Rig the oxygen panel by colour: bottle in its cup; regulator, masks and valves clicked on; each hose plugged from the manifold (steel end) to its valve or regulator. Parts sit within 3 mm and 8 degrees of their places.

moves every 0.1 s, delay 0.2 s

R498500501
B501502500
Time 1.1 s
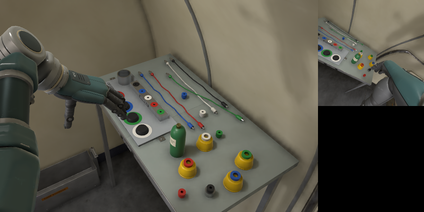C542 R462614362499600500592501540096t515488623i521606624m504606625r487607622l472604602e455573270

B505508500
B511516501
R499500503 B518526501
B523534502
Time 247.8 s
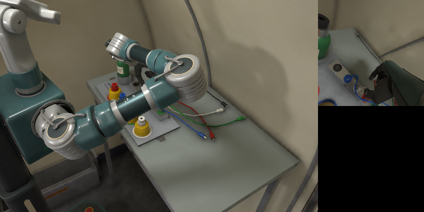C542 R488670471508599491575500566014t515526624i515567626m507543574r490540566l478540559e514610393

R515490550516504501500t500501500
R515495551516504501500
R514497551516503501500
R514500552517503501500
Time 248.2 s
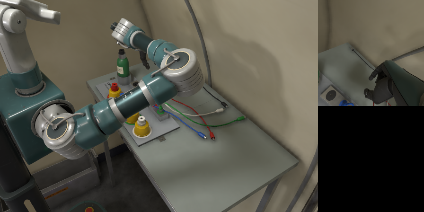C542 R494661488507599507578490562014t515526624i515567626m507543574r490540566l479539560e512609397

R514503551517503501500
R514509550517504501500
R514515549517504501500
R513524546517503501500
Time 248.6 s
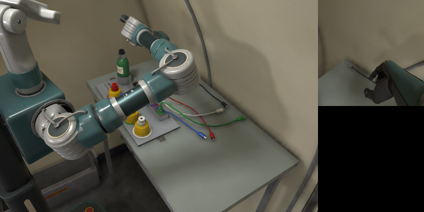C542 R500661510507596528581478555013t515527624i515567626m507543574r490540566l479539560e511615406

R513532542517503502500
R511540537517503502500
R511543533517504501500
R510543529514503501500
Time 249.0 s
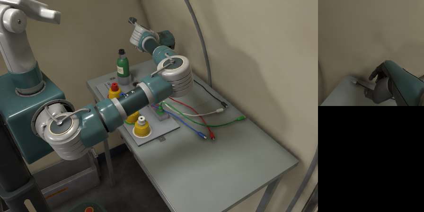C542 R507669529507587548584468545013t515527624i515566626m507543574r490540566l479539560e509627416

R510538525511502501500
R509530520507501500500
R508522514
R504512508
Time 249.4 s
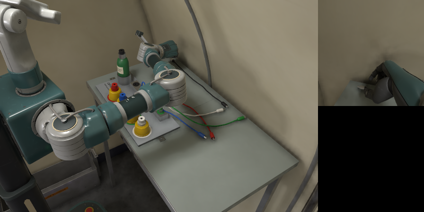C542 R513685541508577563586462535013t515527624i515566626m507543574r490540566l479539560e506643423

hold
hold
R499500499
hold
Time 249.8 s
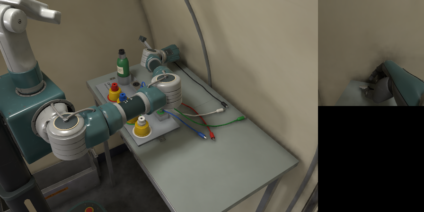C542 R515690545509575565586461533013t515527624i515566626m507543574r490540566l479539560e503647425

R501504503500503500500
R503510510500508500500
R503516513499509500500
R502517511499507500500
R501513505500504500500
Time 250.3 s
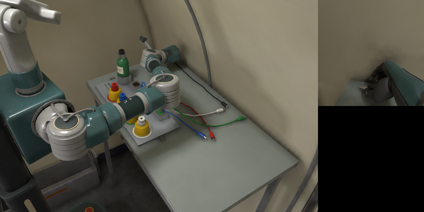C542 R516692547512575565587461529013t515527624i515566626m507543574r490540566l479539560e501649428

R500506501
R500503499500501500500
R500502500t499497501
Rt498497501
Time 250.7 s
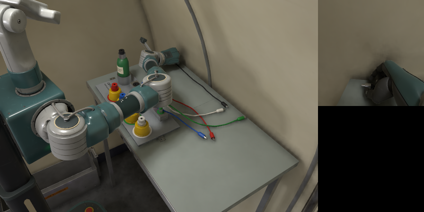C542 R517697550516575564589461524011t516529624i515566626m507543574r490540566l479539560e496652433

Rt498500501i500496500
R499500499t498504500i500494500
R498499499t498504500i500494500
R499499499t498503499i500496499
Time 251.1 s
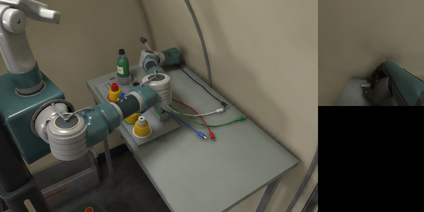C542 R517697550516576563589461523011t517529624i515566626m507543574r490540566l479539560e496652433

R498499499500499501500t500507498i502492497m500500498r500500498l500500498
R496500496501497506500t500501500i500499500m499500500r500500501l500501500
R493500494501495511500r500500501l500500501
R491501492502494515500t500499500i500501500r500500501l500500501
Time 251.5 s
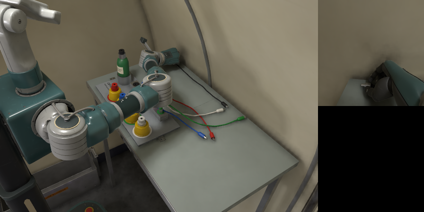C542 R517697550516576563589462524002t515534624i516558625m507543574r490540566l479539559e496652432

R490503491502493517500t500499500i500501500
R489505491501493518500
R489505492501493518500i499499500
R489506493501493516500i499497500
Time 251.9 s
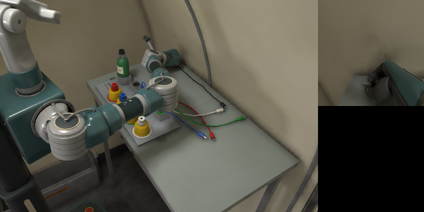C542 R514697547497575566593478529003t515535624i516561625m506544574r490540566l479539560e502652427

R490507494500494514500i499495499
hold
R494508498499498504500i500491498
Ri500489497
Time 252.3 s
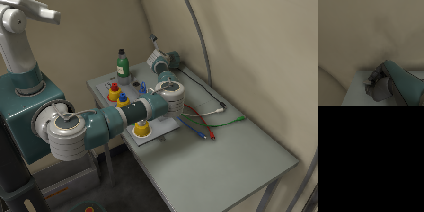C542 R510697545476570567593497537006t515534624i516566627m506544574r490540566l479539560e506652421

Ri500488497
R494508499i500486496
Rt500493500i499492496
R494506499i499494496
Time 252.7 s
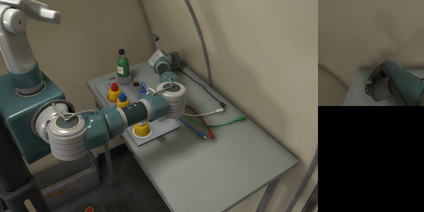C542 R510696544473569568592499538006t515534624i516567627m506544574r490540566l479539560e507652421

R495505499i499498497
R495504499i499499498
R496500496
R497494492i499499500
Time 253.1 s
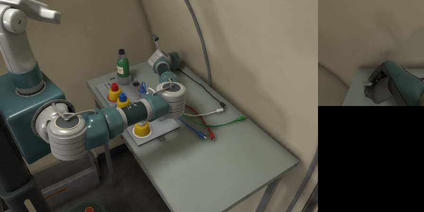C542 R509697545472569567592499539011t515528624i515563624m506544574r490540566l479539560e506652421

R499489490i498500501
R499486490i499503502
R498489493i500503502
Ri500503501
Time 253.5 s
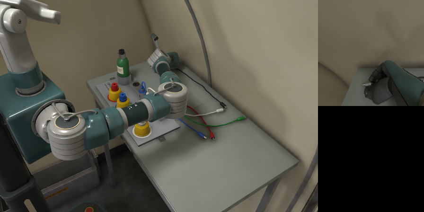C542 R509695542472569566592500539011t515527624i515563624m506544574r490540566l479539560e508651418

R498498500
hold
hold
hold
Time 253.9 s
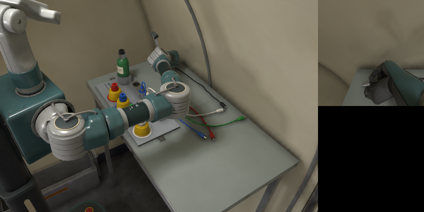C542 R509692540472569566592500539013t515527624i515566626m506543574r490540566l479539560e509649417

hold
R500504503499493500500
R502508507499486500500
R504510509500482500500
R503510509500482500500
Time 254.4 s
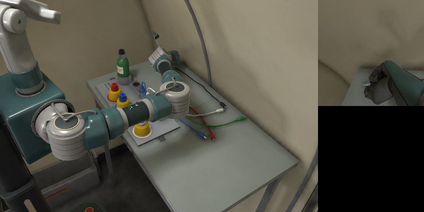C542 R509693541468570564590501544013t515527624i515567625m506544574r490540566l479539560e509649417

R502510507500485500500
R501510505501490499500
R499509502501495499500
hold
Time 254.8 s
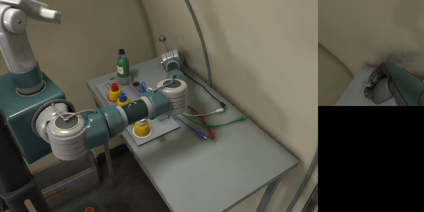C542 R510697544454570556578501563013t515527624i515567625m506544574r490540566l479539560e508649420

Rt500500501
R498501500
hold
hold
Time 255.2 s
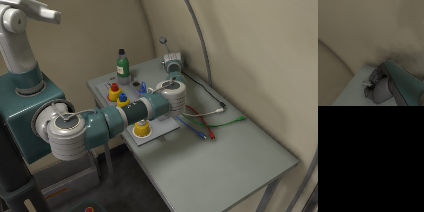C542 R511699545454569555576499565013t516527624i516567625m506544574r490540566l479539560e507651421

Rt498500500i499500500
Rt499505500i500496500
R498502499t499506500i500495500
R498503499i500495500
R498504499t499506500i500494500
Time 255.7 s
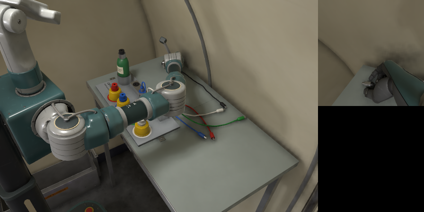C542 R511699545454569555576500565013t516527625i515566626m506543574r490540566l479539560e507651421

Rt498506500i500494500
Rt498506500i500494500
R497503499t498504499i500496499
R497504499t500517494i503483494m500500498r500500498l500500499
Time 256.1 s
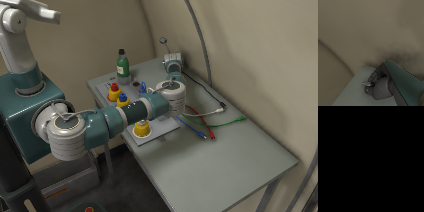C542 R511699545454569555576499565004t517534625i516561626m506543574r490540566l479539560e507651421

R497503499t501529488i505471488m501500497r500500497l501500497
R497500499t502535484i506466483
R496495498m500500497r500500497
R494489497m500500497r500500497l501500497e503491499
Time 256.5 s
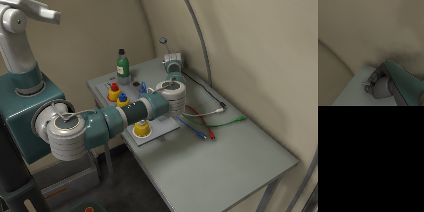C542 R511699545454569555576499565000t517536625i516559626m506544573r490540565l479539559e507651421

R493484496t502529488i505472487m500500497e503486499
R492481496t501521492i503479492m500500497r500500497
R493482496t501517494i503483494m500500497r500500497l500500498
R494491497m500500497l500500498
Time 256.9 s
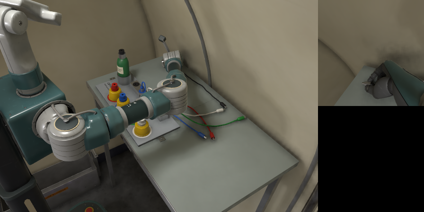C542 R510696544454569555576500565000t516536625i516558626m506544569r490540561l480539555e508648420

Rm500500497r500501497
Rm500500497l500501498
hold
hold
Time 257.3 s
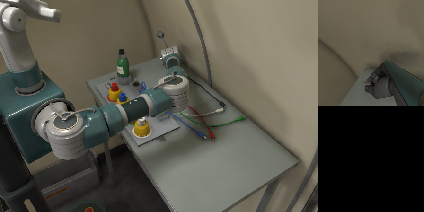C542 R508691543454569555576500565000t516536625i517559627m506544565r491540558l479539553e509644419

Rm500501499r499501499l500501499
hold
hold
Rr500502500l500501500
R497499499
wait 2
R498500500l501498502
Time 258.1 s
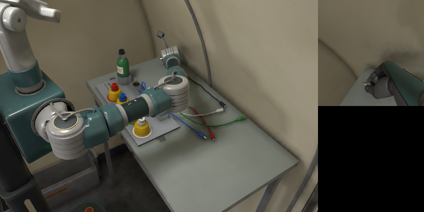C542 R508691543454569555576500565001t516536625i517559627m506545563r490543556l478542551e509644418

hold
R498500500
Rl502498502
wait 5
R496497496499497497500
R493494492499494494500
R491491487499491490500
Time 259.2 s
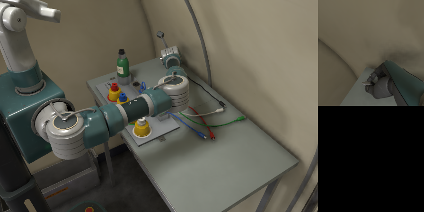C542 R508691543454569555576500565001t516536625i517559627m506545563r490543557l480538554e509644419

R488490484498489487500
R487488483498487486500
R486487482498486485500
R486488482498487485500
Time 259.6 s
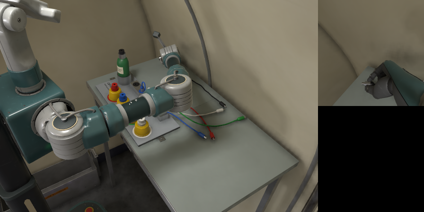C542 R505688539457576548568492573001t516536625i517559627m506545563r490543557l480538554e511640415

R486488482498487485500
R486488482497487486500
R486488482497486486500
R486488482498486485500
